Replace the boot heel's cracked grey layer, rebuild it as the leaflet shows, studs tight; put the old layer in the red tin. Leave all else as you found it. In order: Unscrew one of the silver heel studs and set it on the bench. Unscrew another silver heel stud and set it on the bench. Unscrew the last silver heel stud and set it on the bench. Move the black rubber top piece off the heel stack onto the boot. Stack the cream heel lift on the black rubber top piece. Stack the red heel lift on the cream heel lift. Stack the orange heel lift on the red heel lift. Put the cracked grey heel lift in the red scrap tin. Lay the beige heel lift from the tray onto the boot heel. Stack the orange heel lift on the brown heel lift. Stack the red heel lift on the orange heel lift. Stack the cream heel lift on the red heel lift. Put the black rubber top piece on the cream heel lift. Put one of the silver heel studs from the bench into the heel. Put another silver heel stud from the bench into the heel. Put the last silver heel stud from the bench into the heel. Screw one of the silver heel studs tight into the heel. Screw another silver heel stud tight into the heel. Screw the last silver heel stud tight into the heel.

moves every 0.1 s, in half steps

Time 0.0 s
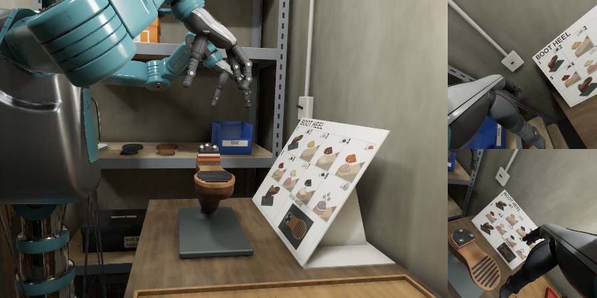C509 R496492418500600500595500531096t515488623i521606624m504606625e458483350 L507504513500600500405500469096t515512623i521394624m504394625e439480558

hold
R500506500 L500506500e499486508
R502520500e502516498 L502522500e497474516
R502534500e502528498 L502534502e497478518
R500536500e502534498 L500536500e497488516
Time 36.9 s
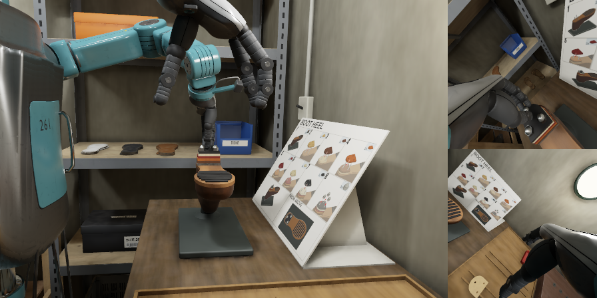C509 R496500349500600500597500523096t515488623i521606624m504606625e454490284 L490529461500600500511500401008t514467624i524445625m507444625e449459490

L498496500502484500500t500501500i499500500m499500500
L500494502500542500500i500499500m500499500
L500496500500580500500t500502500i500499500m500498500
L500498500500600500500t500502500i500498500m501498500e465476552
L500498500500606500500t500503500i500497500m500496500
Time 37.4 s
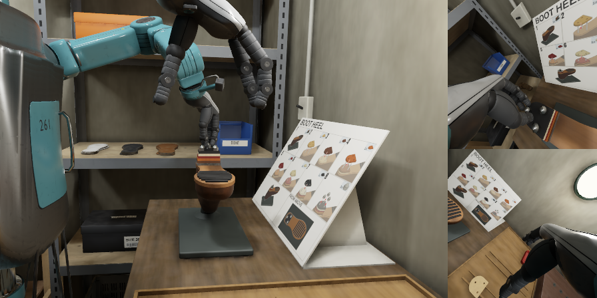C509 R496500349500600500597500523096t515488623i521606624m504606625e454490284 L490528461500600500458500409014t515471625i524442626m507441626e446456495

L500498500500606500500t500503500i500492500m500494500e451488571
L500500500500604500500t500501500
L500500500500604500500t500499500i500496500e439506578
L500500500498604500500t500498500
L500500500498604500500e434520570
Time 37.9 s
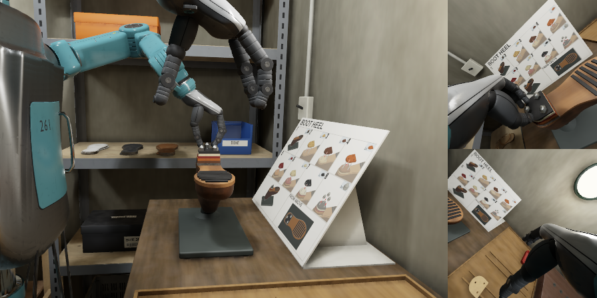C509 R496500349500600500597500523096t515488623i521606624m504606625e454491284 L490528461500600500401500484020t515471625i524436626m507436626e431456515

L500500502500602500500
L500500502500594500500
L502500500498582500500
L504500500498574500500
L504500500498572500500e499534512
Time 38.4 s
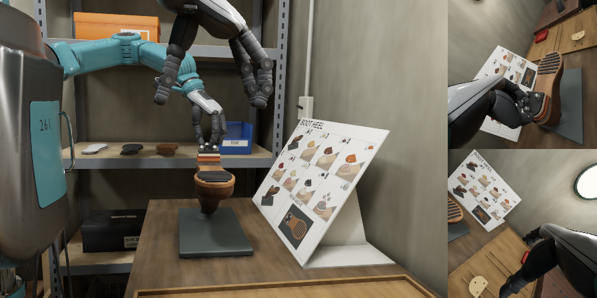C509 R496500349500600500597500523096t515488623i521606624m504606625e453490284 L490528461500600501419500559020t515471625i524436626m507436626e421461524

L502500500498574500500e507566516
L500500502500576500500e518580507
L500502502500584500500
L500502500500594500500
L500502498500602500500
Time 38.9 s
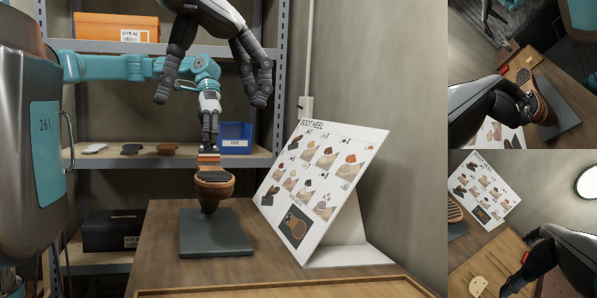C509 R496500349500600500597500523096t515488623i521606624m504606625e454490284 L490528461500600500483500598020t515471625i524436626m507436626e427477524

L500502498502604500500
L500500498502606500500
L498500498502606500500t500498500i500502500m500502500e573502421
L500502498502586500500t500494500i500506500m500506500
L500506500504560500500
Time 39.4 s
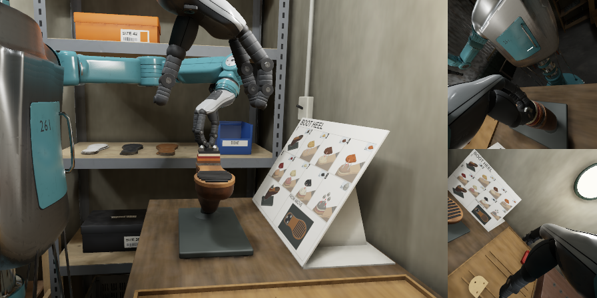C509 R496500349500600500597500523096t515488623i521606624m504606625e454491284 L490528461500600499564501577013t515468625i524439626m507440626e444481507

L498508502504532500500t500497500i500506500m500506500
Lt500500499i500506500m500506500
L500504500502502500500i499506500m500503500
Lt501495499i499502499m500501499
Lt501490498i499502498m499502498
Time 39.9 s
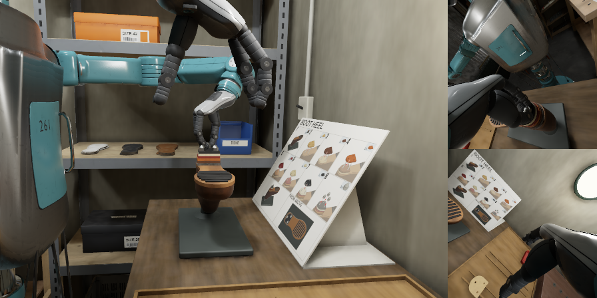C509 R496500349500600500597500523096t515488623i521606624m504606625e454491284 L490529461500600499571500571010t515469625i524444626m507444626e447481504

L502504502502468500500t501486497i499503498m499504498
L502502502502422500500t501486496i499505498m499505498e454492561
L500502500502394500500
L500502500500386500500t502489497
L502502500500386500500e422486571
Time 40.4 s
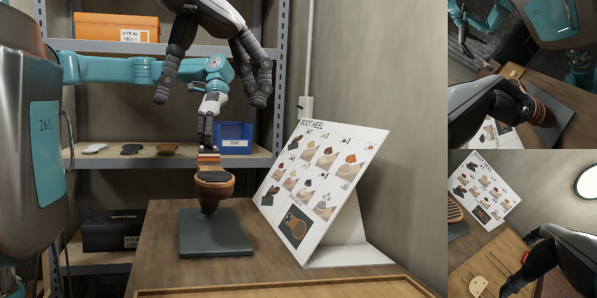C509 R496500349500600500597500523096t515488623i521606624m504606625e453490284 L490529461500600501502499600007t514466624i524444625m506444625e435480518

L502502502500388498500
L502502502498398498500e442456538
L502504502498410498500
L500504502498418500500
L500504502498422500500
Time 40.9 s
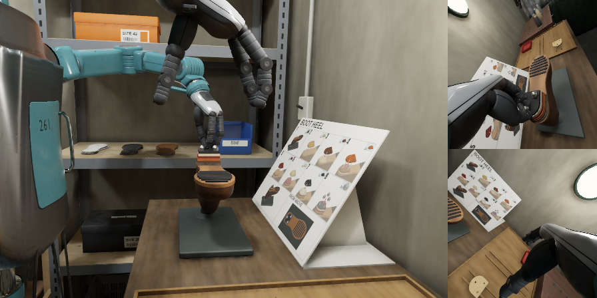C509 R496500349500600500597500523096t515488623i521606624m504606625e454490284 L490529461500600501431499572007t515466624i524444625m506444625e422470527

L500504500500422500500e498482498
L500504500500422500500
L500504502500414498500
L500502502502404498500
L502502502502394500500
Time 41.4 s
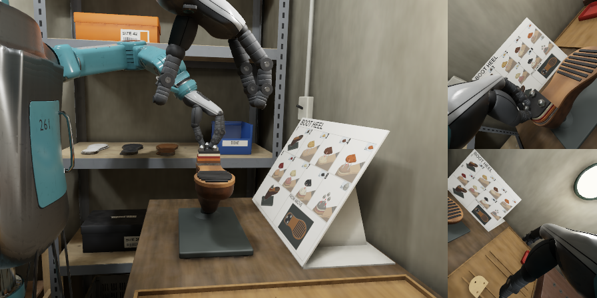C509 R496500349500600500597500523096t515488623i521606624m504606625e454490284 L490529461500600500400500504007t514466624i525444625m506444625e426467523

L502504502500388500500e572484433
L502502502500386498500
L500502502502386500500
L500504502502386502500e562490412
L500504502502386502500e550464403
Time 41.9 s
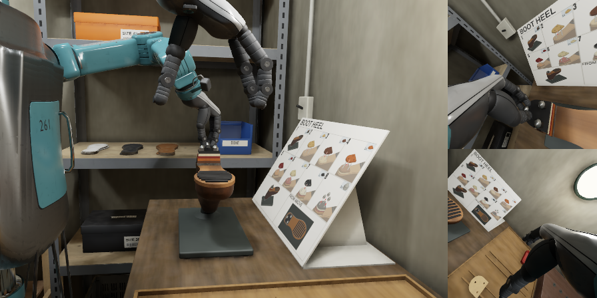C509 R496500349500600500597500523096t515488623i521606624m504606625e454490284 L490529461500600499454499411007t514466625i524444625m506444625e444464504

L498504502502386500500e538458403
L498502502502386500500e531476416
L500500502502424500500t501495499i499502499m500502499
L500496502502484502500t499500500i500500499m500499500
L500494502500542500500t500501500i500499500
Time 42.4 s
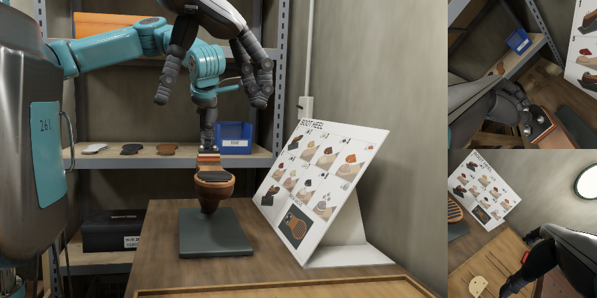C509 R496500349500600500597500523096t515488623i521606624m504606625e454490284 L490529461500600500513500401009t513468625i524444625m506444625e450458488

L500496502500580500500t500501500i500498500m500498500e474476538
L500498500500600500500t500501500i500497501m500498500
L500500500502604500500t499502499i500496500m500496500
L500500500500606500500t500503499i500494500m500494500e451486571
L500500500500606500500
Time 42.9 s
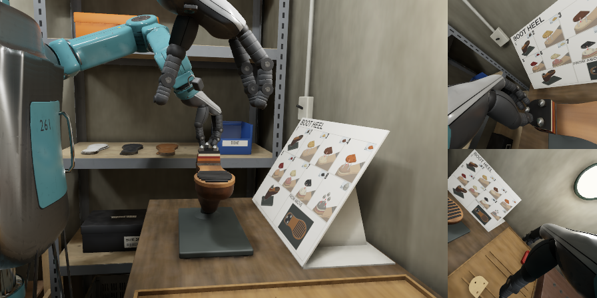C509 R496500349500600500597500523096t515488623i521606624m504606625e454490284 L491528461500600500427500432018t514472624i524438625m506438625e441453502

L500498500500604500500t501500500
L500500500500604500500e435518580
L500500500498604500500
L500500500498602500500t501499500
L500500500498594502500m501500500e456514539
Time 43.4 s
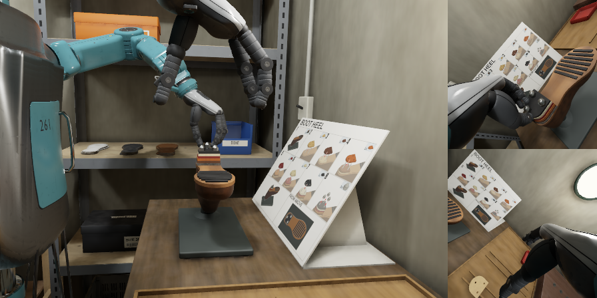C509 R496500349500600500597500523096t515488623i521606624m504606625e454490284 L490528461500600501402500520020t515471624i524436625m506436626e425458521

L502500500498584502500
L504498500498576500500
L504500500498572498500e495548520
L502500500500574498500e507578520
Re498496498 L500500500500576500500e519588509
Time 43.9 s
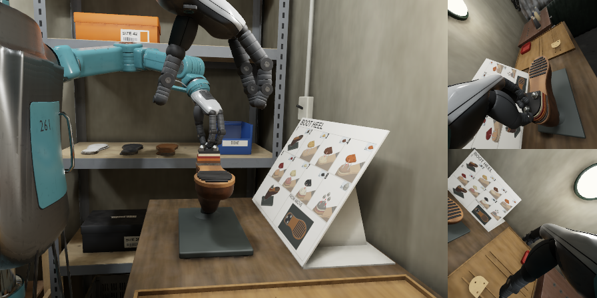C509 R496500349500600500597500523096t515488623i521606624m504606625e454491284 L490528461500600500432500574019t515471624i524436625m507436625e422468526

L500500502500586500500e530576494
L500500500500598500500
L500502498500604500500
L500502498500606500500
L500500498502606500500e572508429
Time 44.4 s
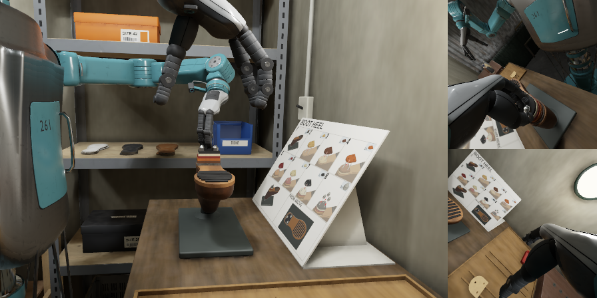C509 R496500349500600500597500523096t515488623i521606624m504606625e453490284 L490528461500600499523501597019t515471624i524436625m507436625e435481518

L500500500502604500500t500498500i500501500m500502500
L500502500502584500500t500495500i500505500m500505500
L500508500502558500500m500505500
L500508500504530500500t500498500i500505500m500505500
L500504500t500501500i499505500m500505500
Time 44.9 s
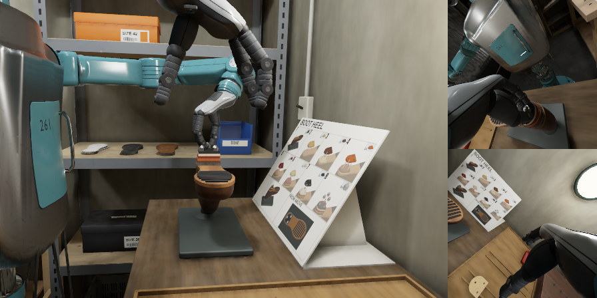C509 R496500349500600500597500523096t515488623i521606624m504606625e453490284 L490529461500600499571501571011t515468625i524441625m507442625e447483504

Li499505500m500501500
Li500505500m500499500
L502502502502498500500t500496499i500501499m500502499
L502502502502464498500t501491498i499502499m499504499e478494531
L502502502500418498500t501488497i499504498m499506498
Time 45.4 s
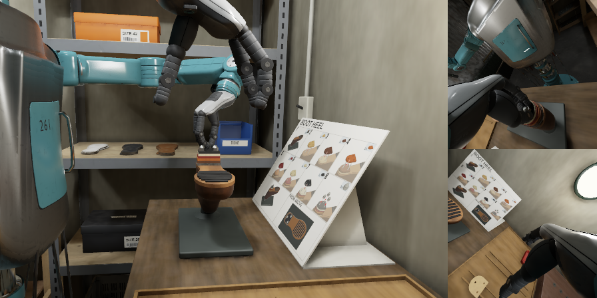C509 R496500349500600500597500523096t515488623i521606624m504606625e453490284 L490529461501600501557499582008t515467624i524443626m507444625e445482506

L502502502500392500500t501489497i499505498e431494583
L502502502500386500500m500506497
L502502500500388500500
L502502502498390498500e429472555
L500502502498398498500
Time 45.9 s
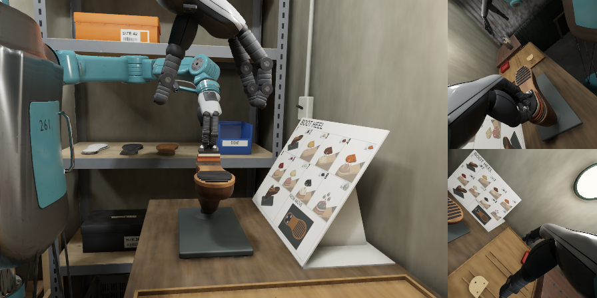C509 R496499349500600500597500523096t515488623i521606624m504606625e453490284 L490529461500600501470499595007t515467624i524444625m507444625e427478524

L500502502498410498500e461456521
L500502502498420500500
L500502502498422500500
L500502502500420500500e500490500
L500502500500418500500
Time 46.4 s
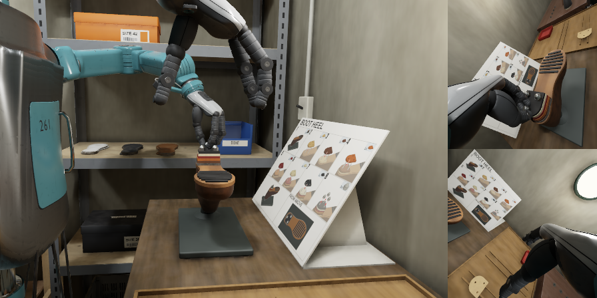C509 R496500349500600500597500523096t515488623i521606624m504606625e453490284 L490529461500600501412499548007t515466624i524444625m507444625e422470527

L500500500500410500500
L500500502500400498500
L500500500500392498500
L500500500500390500500e574484429
L502498500500388500500
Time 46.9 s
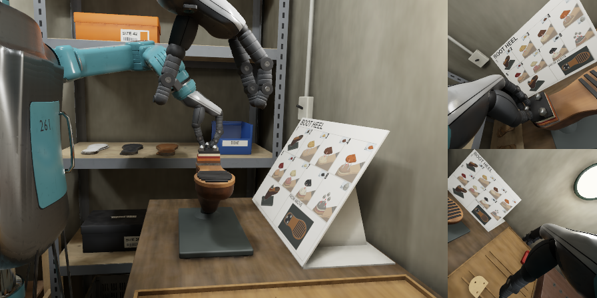C509 R496499349500600500597500523096t515488623i521606624m504606625e454490284 L490529461500600500413500451008t516467624i524444625m507444625e434468516

L500498500500386500500e567488416
L498500500500386500500e558474408
L498500500502388502500e546448399
L500500500502388502500e531438398
L500498500500390500500e525468418
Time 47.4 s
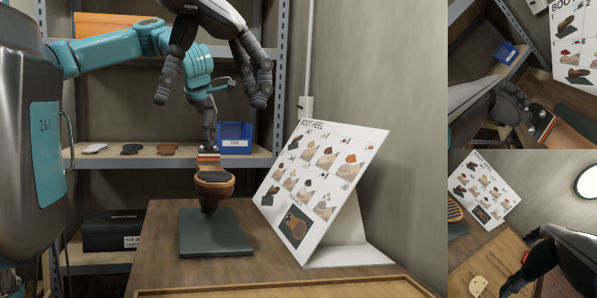C509 R496500349500600500597500523096t515488623i521606624m504606625e453490284 L490529461499600500488500401008t515467624i524444625m507444625e448458492

L500498500500424498500
L500500500500468500500
hold
hold
L500496500
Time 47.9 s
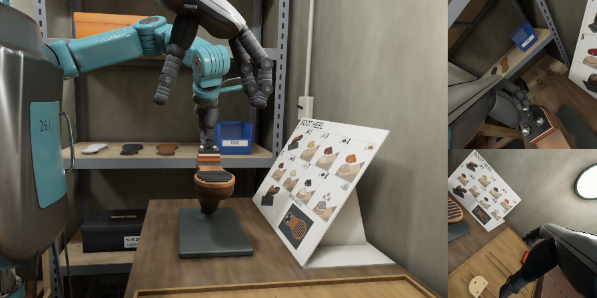C509 R496500349500600500597500523096t515488623i521606624m504606625e454490284 L490529461500600500522500402007t515467624i524444625m507444625e450458486

L500490502t501492498m499503499
L500482500t501493498i499504499
L500478498t500494498i499503499m500502499
L496480496500504500500t500495499
L488484493500510500500
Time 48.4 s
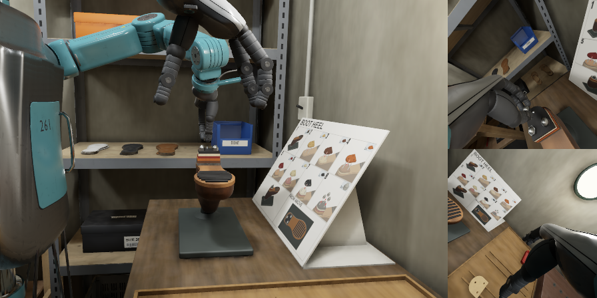C509 R496500349500600500597500523096t515488623i521606624m504606625e453490284 L490524461500600500520500402008t515467624i524444625m507444625e449456487

L475492484500518500500t500495499m500502499
L464500476500524500500
L454512469500530500500i499502499
L450522465500534500500e498492496
L450530465500538500500t500495499e500494494
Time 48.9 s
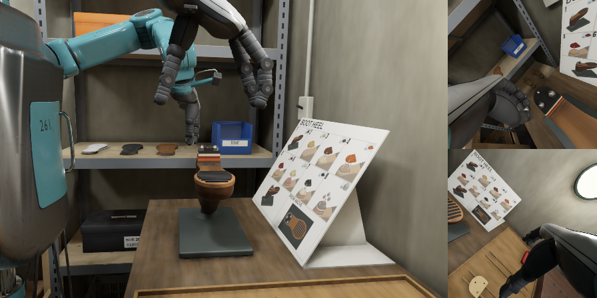C509 R496500349500600500597500523096t515488623i521606624m504606625e453490284 L480526454501600500498500400009t515468625i524443625m507444625e448453488

L452536467500538502500
L456546469500538502500
L462552472500538500500
L466556476500538500500
L471558480500538500500
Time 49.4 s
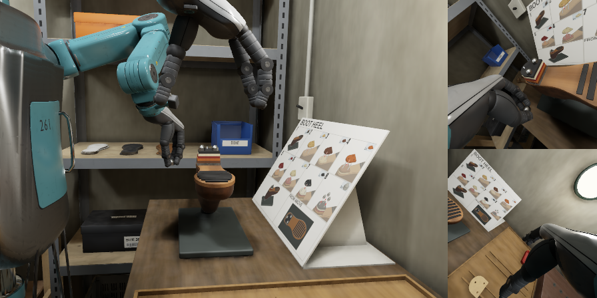C509 R496500349500600500597500523096t515488623i521606624m504606625e453490284 L468540446501600501459501409009t515468625i524443625m507444625e450456485

L475564484500538502500m500502500
L479566485498538502500e518558503
L483566487498538500500e515580517
Re500500500 L487568491500538500500e511588521
L490568495500538500500e504586524
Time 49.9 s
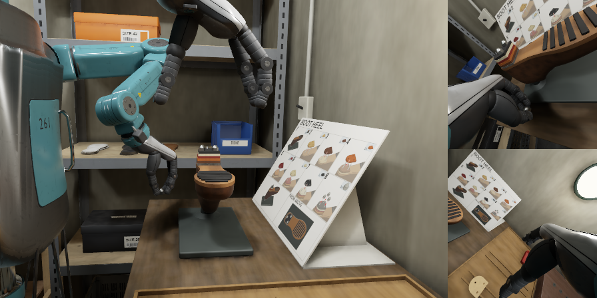C509 R496500349500600500597500523096t515488623i521606624m504606625e453489283 L463558443500600501430500429009t515467625i524443625m507443626e454473486

L494568496500536500500e498584528
L496558498500532498500e494566526
L496550498498526498500e490556525
L498538498498518500500
L502530500500510500500
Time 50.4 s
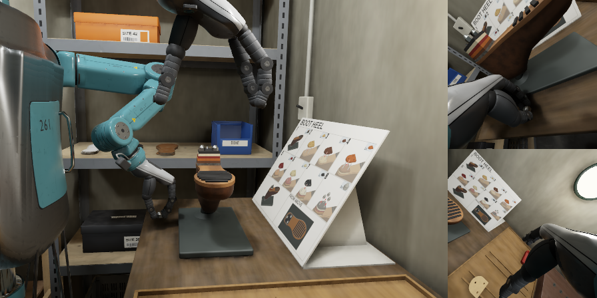C509 R496499349500600500597500523096t515488623i521606624m504606625e453490284 L462571442500600500415500447009t515467625i524443625m507443626e453489492

L502526500
L500522500
L500518500
L500514500e496518504
Le495516508
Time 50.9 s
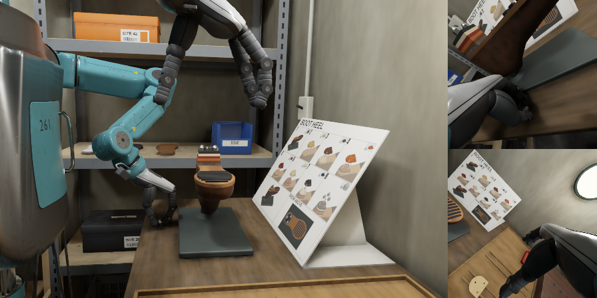C509 R496500349500600500597500523096t515488623i521606624m504606625e453490284 L463575442500600500415500448009t515467625i524443625m507444626e452494491

hold
hold
hold
L500506500500500500500t501498500i500501500m500501500
Lt501500500i500500501m500501500
Lt500501500i500499500m500499500
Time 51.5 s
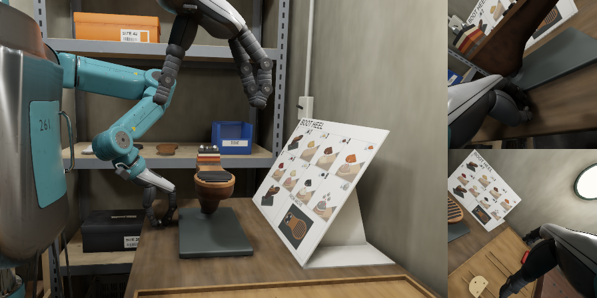C509 R496500349500600500597500523096t515488623i521606624m504606625e453490284 L463575442500600500414500448009t515467625i524443626m507444626e452494492

Lt500502500i500498499m500498500
Lt500503500i500497499m500497500
L498504502500500500500t500504500i500497500m500496500
Lt501509500i500492500m500489500
Lt501510500m500488499
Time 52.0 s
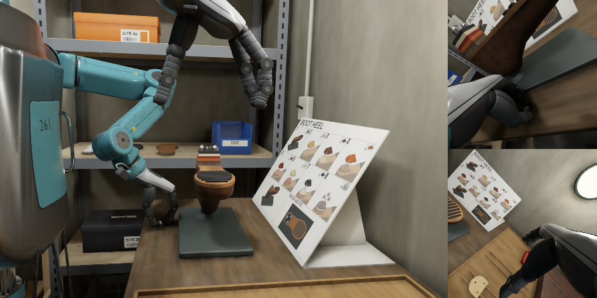C509 R496500349500600500597500523096t515488623i521606624m504606625e453490284 L463576442500600500414500448016t515469624i524438625m507439625e452494492

L500504500t501510500i500495500m500489499
Lm500496500
L498500500t500502501m500501501
L498496500t500498500m500500501
L500486500t500492500i499502500m500501500
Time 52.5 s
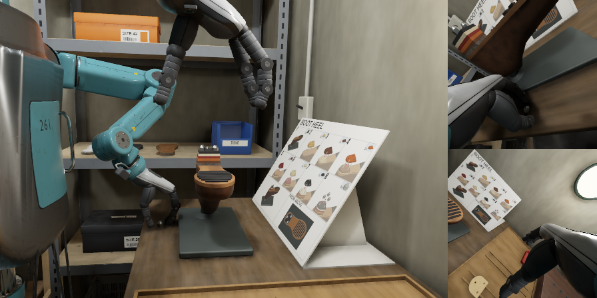C509 R496500349500600500597500523096t515488623i521606624m504606625e453490284 L463575442500600500414500448029t515476624i524433625m507430625e452494492

L500474500t501488498i499504499m500503498
L500464500500510500500
L502458500500526500500t500503501i500498501m500500501e497450518
L504452500500546500500t499502501i500499501m500500501e488436531
L508446499500562500500t499505502i501499501e475424548
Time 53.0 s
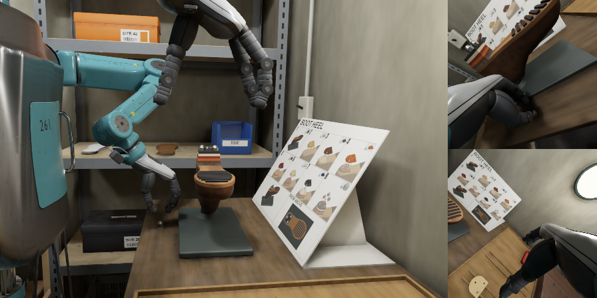C509 R496500349500600500597500523096t515488623i521606624m504606625e453490284 L463567442500600500408500460020t516468623i523435625m507432625e451485497

L512440499500570500500t500501500e462414561
L512438501500574502500t500496499i500503499m500502499
L510438501500574502500t500501500i500500499m500503500e435436574
L508440503500574500500i500499500e425452577
L508440505500576502500e424458565
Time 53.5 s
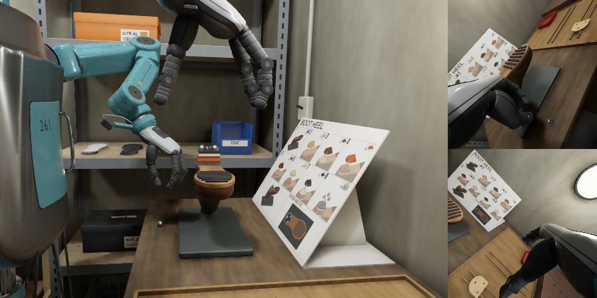C509 R496500349500600500597500523096t515488623i521606624m504606625e453490284 L466550442500600501405500531020t515470624i524436625m507435625e436466514

L510440505500578502500e433454544
L512446505498568500500
L512460505498550500500
L510472503498538502500
L510476503500534502500e492440470
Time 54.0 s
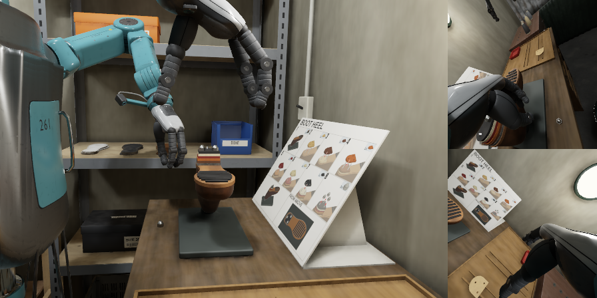C509 R496500349500600500597500523096t515488623i521606624m504606625e453490284 L468538443500600500433500574021t515471624i524435625m507435625e425450517

L514474505500532498500e492478493
L516474505500538498500e494542530
L518472507500546500500e499586548
L519470511500550502500e506584536
L529468512500558502500
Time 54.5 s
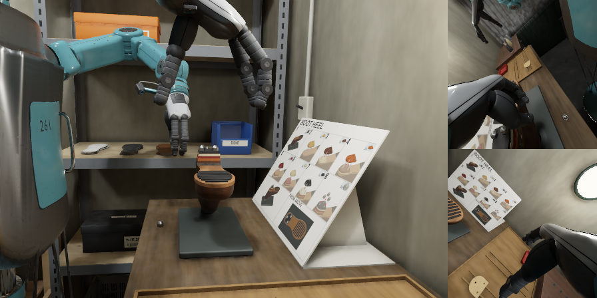C509 R496500349500600500597500523096t515488623i521606624m504606625e454490284 L473530445500600500467500594021t515471624i524435625m507435625e424460522

L539466514500568500500
L547472517500574500500
L553480521500576500500
L555488518502576500500e570520433
L555494518502574500500e571512419
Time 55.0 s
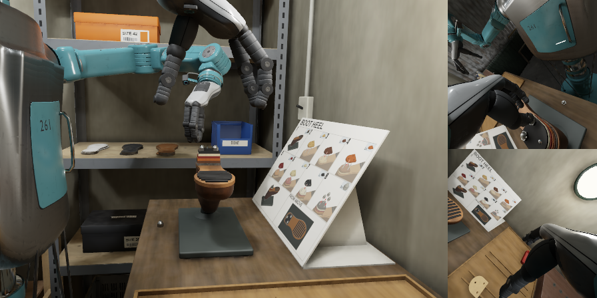C509 R496500349500600500597500523096t515488623i521606624m504606625e454490284 L485523450500600500531500595021t515471624i524435625m507435625e439470512

L549498517502566500500e563510418
L543504515502556500500
L531504512502540498500
L518504507504524498500
L510502505504512498500
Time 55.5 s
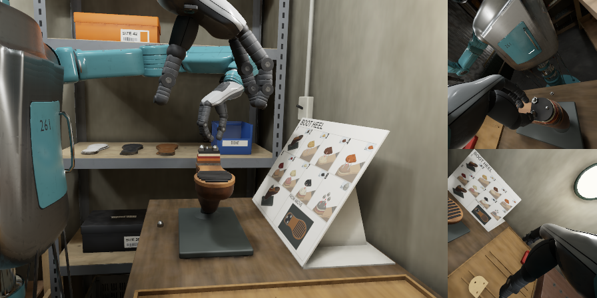C509 R496500349500600500597500523096t515488623i521606624m504606625e454490284 L495523453500600499569501572021t515471624i524435625m507435625e451473496

L504502502
L502500500502502500500
L500500500
hold
hold
hold
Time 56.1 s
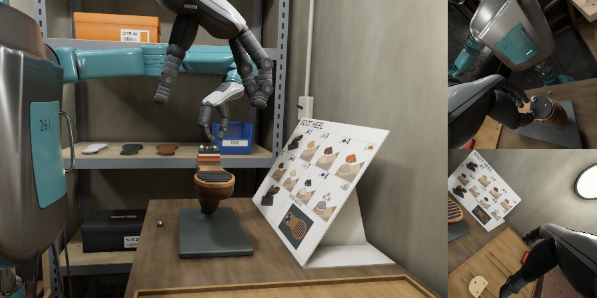C509 R496500349500600500597500523096t515488623i521606624m504606625e453490284 L495523454500600500571500570021t515471624i524435625m507435625e451474494

L500508500t500499500
L500516500t500495499i500502500m500502500
L500524500t500499500i500501500m500501500
L500526500t500501500
L500522500
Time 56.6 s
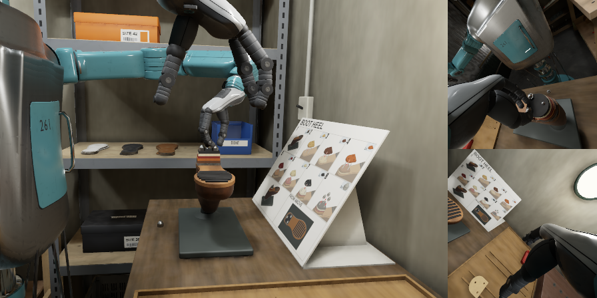C509 R496500349500600500597500523096t515488623i521606624m504606625e453490284 L495528454500600500571500570018t515469624i524436625m507436625e451476494

L500514500
hold
hold
Lt500498500i500501500m500502500
Lt500496500i500503500m500504500
hold
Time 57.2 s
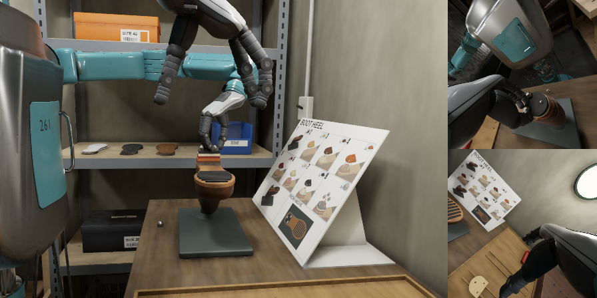C509 R496500349500600500597500523096t515488623i521606624m504606625e453490284 L495529454500600500571500570016t515469624i524438625m507438625e451477494

Lt500496500i500504500m500504500
Lt500501500i500504500m500504500
Li500505500m500504500
Li500506500m500504500
Li500506500m500505500
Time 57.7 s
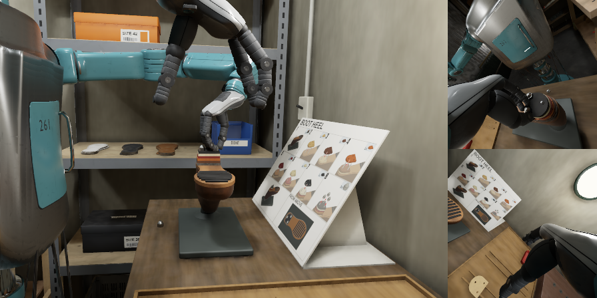C509 R496500349500600500597500523096t515488623i521606624m504606625e453490284 L495529453500600500571500570013t515470625i524441626m507444625e451477494

Li500507499m500499500
Lt500498500m500501500
Lt501494499i499504499m500503499
Lt501490498i498504498m499506498
L502504504500492500500t501488497i498506498m499506497
L502506504500454498500t501489497e477492546
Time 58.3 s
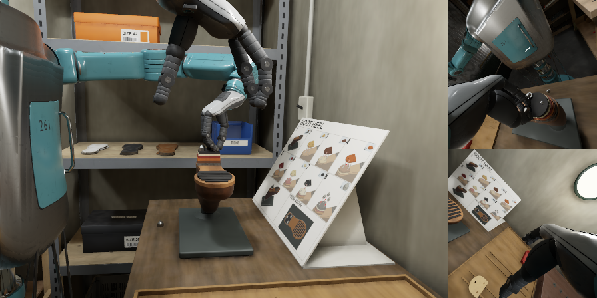C509 R496500349500600500597500523096t515488623i521606624m504606625e453490284 L495529453500600500570500572009t515468624i524444626m506445626e451477495

L502504502502412498500t502489497i499508498m500507497
L502504504500390500500e438480592
L504506504498386500500
L502506504498386500500e434460568
L502506504500390498500
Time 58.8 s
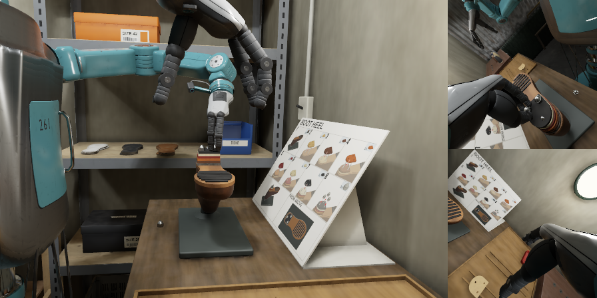C509 R496500349500600500597500523096t515488623i521606624m504606625e453490284 L496529453500600501485499599007t515468624i525446626m507445626e436470515

L502506504500404498500
L500506504498420500500e468428500
L500506502498430500500
L500506502498438500500e492396442
L500506502500448500500
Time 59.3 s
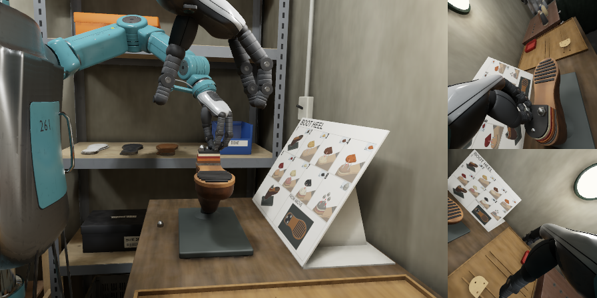C509 R496500349500600500597500523096t515488623i521606624m504606625e454490284 L496529453500600500424500565007t515468624i525446626m507446625e429449511

L498506504500456500500e501420428
L498506504500458502500e501458456
L498506504500458502500e503492486
L498506502502452500500e507520514
L498506502502428500500e520546525
